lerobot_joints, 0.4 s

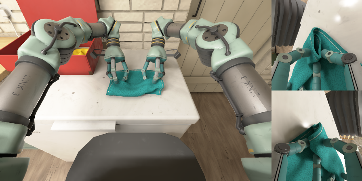R joints 101 4 -126 41 -87 151 30, 488 -79 37, -73 13 -67, -30 83 48, 33, tips 0 -24 147, 21 12 147, -21 12 147. L joints 102 4 -129 42 -84 149 30, 487 82 37, -73 -11 -68, 30 83 -46, 26, tips 0 19 146, 19 -11 146, -19 -11 146. Torso joints 217. Base. Head 0 48. Camera 106 0 400, 66 0 -75, 0 -100 0
{"right_j1.pos": 101.3, "right_j2.pos": 4.5, "right_j3.pos": -126.0, "right_j4.pos": 41.5, "right_j5.pos": -87.2, "right_j6.pos": 150.5, "right_j7.pos": 29.8, "right_grip.pos": 23, "right_thumb_x.pos": 0.0, "right_thumb_y.pos": -24.2, "right_thumb_z.pos": 146.8, "right_index_x.pos": 21.2, "right_index_y.pos": 12.5, "right_index_z.pos": 146.7, "right_middle_x.pos": -21.2, "right_middle_y.pos": 12.5, "right_middle_z.pos": 146.9, "left_j1.pos": 102.5, "left_j2.pos": 4.2, "left_j3.pos": -129.4, "left_j4.pos": 42.3, "left_j5.pos": -83.9, "left_j6.pos": 148.9, "left_j7.pos": 29.9, "left_grip.pos": 18, "left_thumb_x.pos": 0.0, "left_thumb_y.pos": 18.6, "left_thumb_z.pos": 145.7, "left_index_x.pos": 19.0, "left_index_y.pos": -11.0, "left_index_z.pos": 146.1, "left_middle_x.pos": -19.1, "left_middle_y.pos": -10.8, "left_middle_z.pos": 145.9, "t1.pos": 216.6, "forward.pos": 0.0, "left.pos": 0.0, "turn_left.pos": 0.0, "pan.pos": 0.0, "tilt.pos": 48.0}

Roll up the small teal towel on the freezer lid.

{"right_j1.pos": 103.4, "right_j2.pos": 9.2, "right_j3.pos": -116.4, "right_j4.pos": 49.8, "right_j5.pos": -85.3, "right_j6.pos": 131.8, "right_j7.pos": 48.2, "right_grip.pos": 25, "right_thumb_x.pos": 0.0, "right_thumb_y.pos": -26.3, "right_thumb_z.pos": 146.8, "right_index_x.pos": 22.2, "right_index_y.pos": 12.5, "right_index_z.pos": 146.7, "right_middle_x.pos": -21.4, "right_middle_y.pos": 12.6, "right_middle_z.pos": 146.6, "left_j1.pos": 105.0, "left_j2.pos": 8.8, "left_j3.pos": -120.7, "left_j4.pos": 50.4, "left_j5.pos": -81.3, "left_j6.pos": 129.9, "left_j7.pos": 48.2, "left_grip.pos": 23, "left_thumb_x.pos": 0.0, "left_thumb_y.pos": 24.8, "left_thumb_z.pos": 146.8, "left_index_x.pos": 21.7, "left_index_y.pos": -12.7, "left_index_z.pos": 146.8, "left_middle_x.pos": -21.8, "left_middle_y.pos": -12.6, "left_middle_z.pos": 146.6, "t1.pos": 216.6, "forward.pos": 0.0, "left.pos": -0.1, "turn_left.pos": 0.0, "pan.pos": 0.0, "tilt.pos": 48.0}
